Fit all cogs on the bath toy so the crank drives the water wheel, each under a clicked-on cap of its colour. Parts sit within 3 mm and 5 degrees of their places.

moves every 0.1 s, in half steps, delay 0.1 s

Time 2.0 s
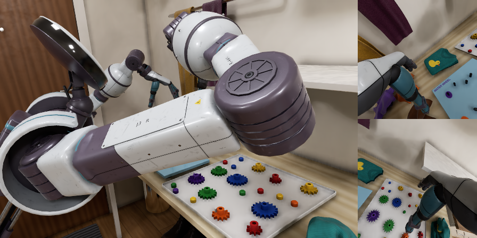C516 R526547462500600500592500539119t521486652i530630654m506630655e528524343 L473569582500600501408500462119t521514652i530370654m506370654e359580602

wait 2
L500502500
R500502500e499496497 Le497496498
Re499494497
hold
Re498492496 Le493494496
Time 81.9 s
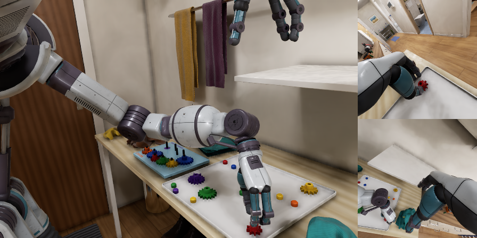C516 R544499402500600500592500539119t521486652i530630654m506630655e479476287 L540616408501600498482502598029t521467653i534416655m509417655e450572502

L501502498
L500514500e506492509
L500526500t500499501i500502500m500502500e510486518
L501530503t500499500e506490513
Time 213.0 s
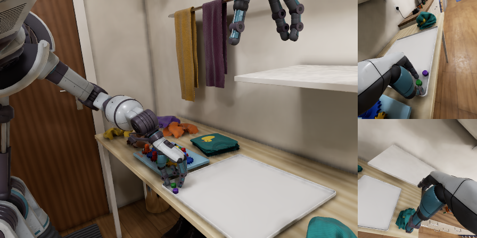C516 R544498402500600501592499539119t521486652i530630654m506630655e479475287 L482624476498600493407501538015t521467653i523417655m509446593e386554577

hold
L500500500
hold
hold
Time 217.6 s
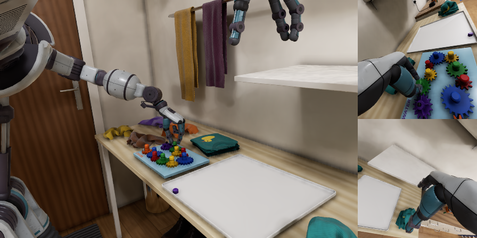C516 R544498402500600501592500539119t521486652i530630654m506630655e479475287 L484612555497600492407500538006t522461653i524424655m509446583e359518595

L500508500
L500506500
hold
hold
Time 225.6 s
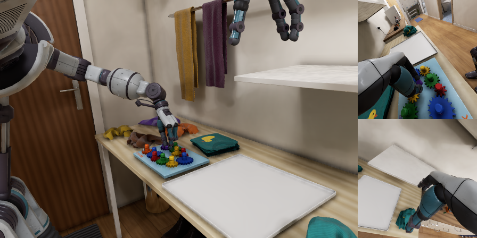C516 R544499402500600501592500539119t521486652i530630654m506630655e479475287 L476608535494600495439501579006t521462653i524425655m508445583e365519595

L486500612
L486502600
L489504583e489488502
L493508555
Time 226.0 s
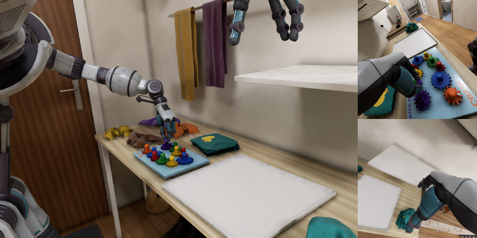C516 R544498402500600501592499539119t521486652i530630654m506630655e479475287 L473608558494600495439501579006t521462653i524425655m508445583e359516595

L497508531
L499506513
hold
hold
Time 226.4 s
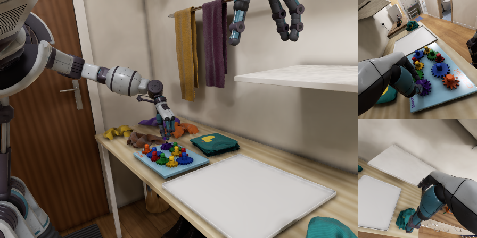C516 R544499402500600501592500539119t521486652i530630654m506630655e479475287 L472609566494600495439501579006t521462653i524425655m508445583e358516595

hold
L501502498
L503506499
L503508499
L504508500
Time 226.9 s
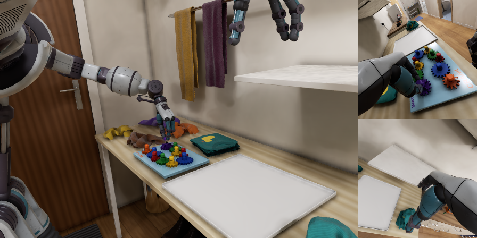C516 R544498402500600501592500539119t521486652i530630654m506630655e479475287 L472610566494600495439500579006t521462653i524425655m508445583e359516595

L503508499
L503510499
L500510500
L500510500
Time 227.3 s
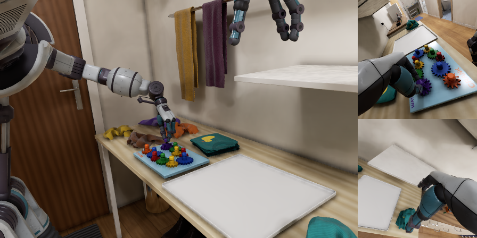C516 R544498402500600501592500539119t521486652i530630654m506630655e479475287 L473611566494600495439500579006t521462653i524425655m508445583e360517595

L500512500
L500512500
L500508500
hold
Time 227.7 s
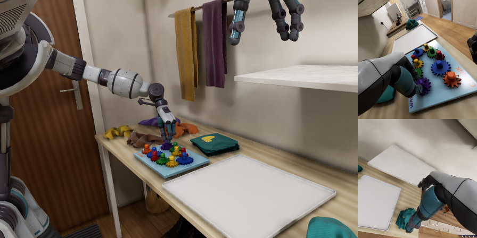C516 R544498402500600501592500539119t521486652i530630654m506630655e479475287 L473613566494600495439500579006t521462653i524425655m508445583e360518595

hold
Lt501497499i500503500
Lt500499500i500501500
L499502502t500501500i500500499
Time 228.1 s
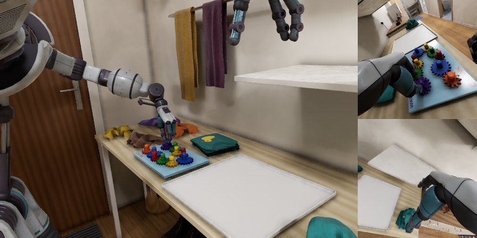C516 R544499402500600501592500539119t521486652i530630654m506630655e479475287 L473614566494600495439500579006t521461653i524424655m508445583e360518595

L499500502i500500499
L500498500t500501500i500499500
L500494500t500501500i500499500
L500478500t500504500i500496500
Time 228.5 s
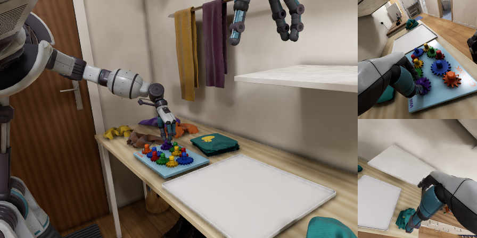C516 R544499402500600501592500539119t521486652i530630654m506630655e479475287 L473614566494600495439500579009t521463653i524423655m508445583e360518595

L497464501498500499500t500505500i499494500m500500503
L497460505492500495500t500503500
L494466510483502489500
L491480513473504483500m500500503
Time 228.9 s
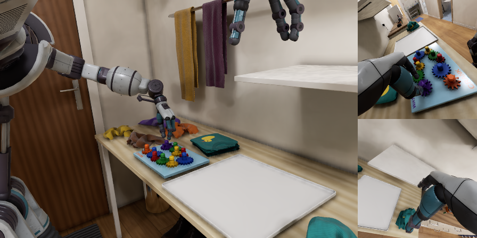C516 R544498402500600501592500539119t521486652i530630654m506630655e479475287 L473608566496600493439503579016t521467653i523418655m509445586e358516595

L492494516468504480500
L492504516470504481500m500500503
L494504513476504485500m500500503e498514496
L497502508487502491500
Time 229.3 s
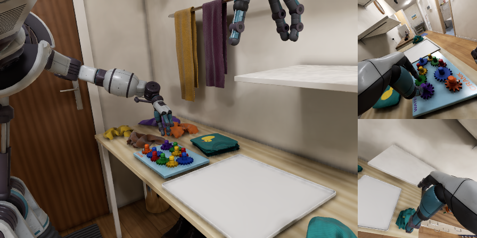C516 R544498402500600501592500539119t521486652i530630654m506630655e479475287 L472605568508596474443526578016t521467653i523417655m509445589e354518594

Lm500500503
hold
hold
Lt501500500i500499500
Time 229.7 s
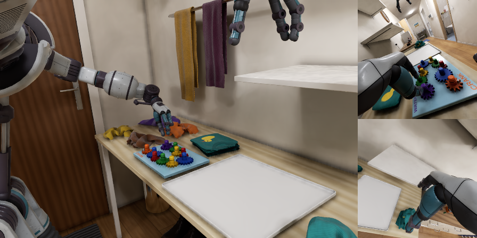C516 R544498402500600501592500539119t521486652i530630654m506630655e479475287 L472605569511594468445532577016t521467653i523417655m509445592e354519594

Lt519493500i500486501m500501505
Lt548472491i501455496m498488537
Lt560448472i505430482m495436562
Lt543433454i512429468m498382535
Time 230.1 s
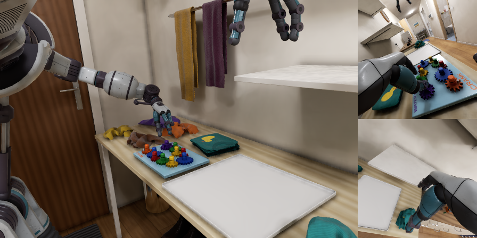C516 R544498402500600500592500539119t521486652i530630654m506630655e479475287 L472605569511594468445532577018t558451650i523384654m507441620e354519594

Lt502431446i511457473m500387495
Lt485455464i509480482
Lt489481483i504496496m501481486
Lt497498499i498508509m500501500
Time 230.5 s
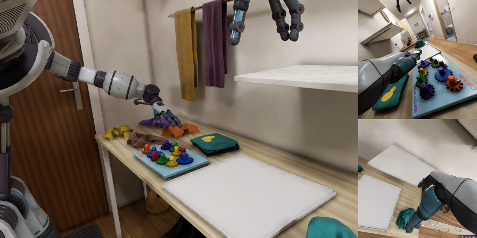C516 R544498402500600501592500539119t521486652i530630654m506630655e479475287 L472605569511594468445532577033t577375593i536326623m506318634e354519594

Lt499517512i490547531m499544521
Lt488535517i489586533m500604507
Lt473549511i494591518m502612462
Lt461550496i500565500m503573443
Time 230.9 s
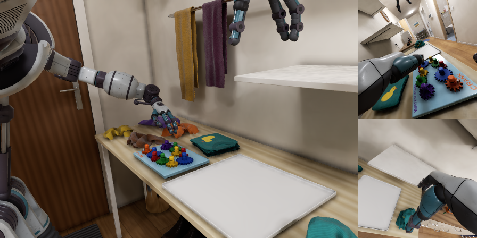C516 R544498402500600501592500539119t521486652i530630654m506630655e479475287 L472605569511594468445532577000t567399608i525392658m505400650e354519594

Lt471536492i501531495
Lt483519495i501512497
Lt493504495i500504499m501501493
L500502500t498502498i500504499
